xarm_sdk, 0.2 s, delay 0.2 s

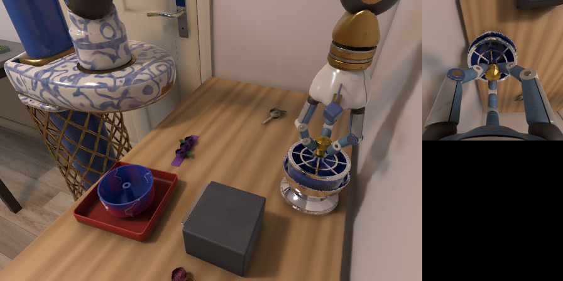R 657 -97 946, -1 0 -100, -85 53 1, 24, tips 0 -19 147, 18 10 147, -18 10 147. Base. Camera 643 -525 1256, -35 70 -62, 90 43 -3
arm.set_servo_cartesian([657.4, -96.8, 945.8, 179.5, -0.1, -122.3])
arm.set_gripper_position(145)
arm.move_thumb(0.0, -19.3, 147.3)
arm.move_index(17.7, 9.9, 147.1)
arm.move_middle(-18.0, 10.4, 147.0)
base.move(0.0, 0.0, 0.0)

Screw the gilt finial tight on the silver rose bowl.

arm.set_servo_cartesian([657.2, -96.7, 943.9, 179.5, -0.1, -149.9])
arm.set_gripper_position(39)
arm.move_thumb(0.0, 0.5, 135.4)
arm.move_index(-6.8, -3.6, 130.3)
arm.move_middle(6.0, -3.7, 130.1)
base.move(0.1, -0.1, 0.0)
